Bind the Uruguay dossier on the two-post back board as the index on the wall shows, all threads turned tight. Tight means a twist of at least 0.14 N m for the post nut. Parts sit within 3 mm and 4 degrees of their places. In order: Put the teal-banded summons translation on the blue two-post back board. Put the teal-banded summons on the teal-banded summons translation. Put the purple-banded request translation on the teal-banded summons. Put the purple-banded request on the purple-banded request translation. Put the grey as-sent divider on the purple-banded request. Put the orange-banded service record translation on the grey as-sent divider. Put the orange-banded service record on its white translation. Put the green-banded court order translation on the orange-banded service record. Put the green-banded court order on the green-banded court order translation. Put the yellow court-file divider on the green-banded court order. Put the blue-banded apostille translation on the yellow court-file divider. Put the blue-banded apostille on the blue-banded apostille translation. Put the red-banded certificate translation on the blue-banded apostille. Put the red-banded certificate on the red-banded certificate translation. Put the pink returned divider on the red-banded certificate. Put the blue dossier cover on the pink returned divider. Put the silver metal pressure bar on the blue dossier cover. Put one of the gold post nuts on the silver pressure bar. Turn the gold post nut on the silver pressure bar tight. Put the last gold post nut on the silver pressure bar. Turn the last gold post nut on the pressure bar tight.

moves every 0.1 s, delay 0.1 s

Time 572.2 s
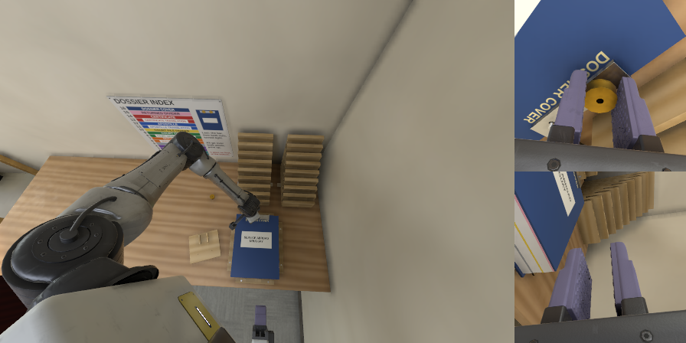C562 R503698215505509600500400509020e489634114 L491719302500600500446500584025e440616331 E542562

L501501500500556500500
L501501500500553500500
L501501500500537500500
L501501500500519500500
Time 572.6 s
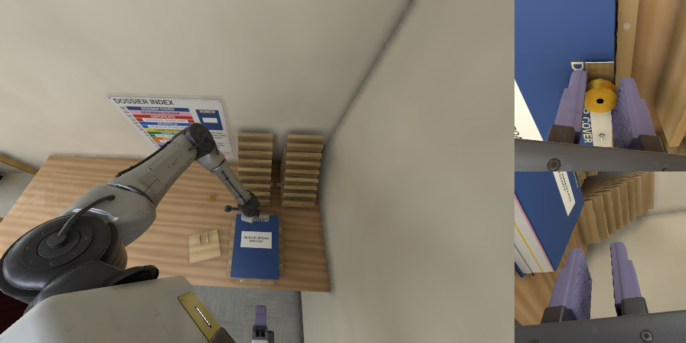C562 R503698215505509600500400509020e489634114 L491718302500600500535500594025e451609334 E542562

L501501500500508500500
hold
hold
L501501500500499500510
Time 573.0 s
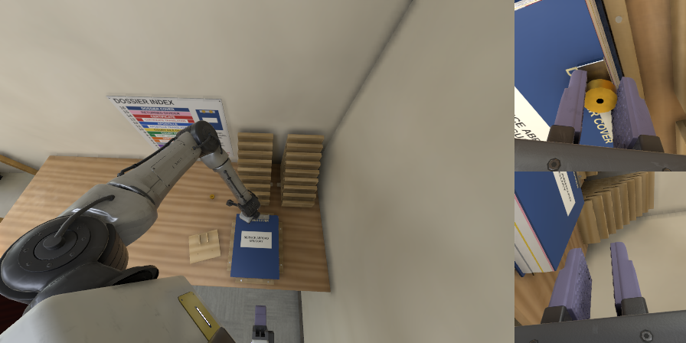C562 R503698215505509600500400509020e489634114 L491718302500600500552500586025e454607334 E542562

L501501500500499500509
hold
hold
L501500499500496499500
